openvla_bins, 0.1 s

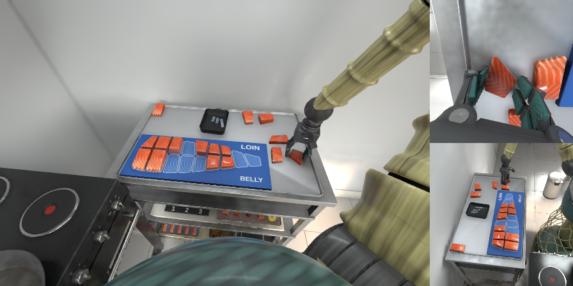R 354 44 778, 0 69 72, -93 -27 26, 60. Base. Head -23 46. Camera 617, 0 -69 -72

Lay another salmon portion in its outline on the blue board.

128 128 128 128 128 128 109 128 128 128 128 128
